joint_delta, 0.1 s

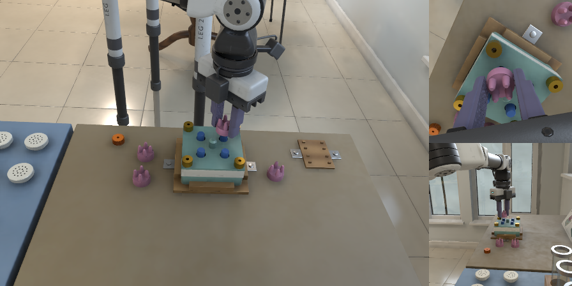R joints 5 109 -91 105 -71 84 122, 560 365 88, -1 1 -100, 40 92 0, 30. Torso joints 516. Base. Camera 1017 473 489, -70 -19 -69, -34 94 8

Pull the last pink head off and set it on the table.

R480510520477516525504470 T498
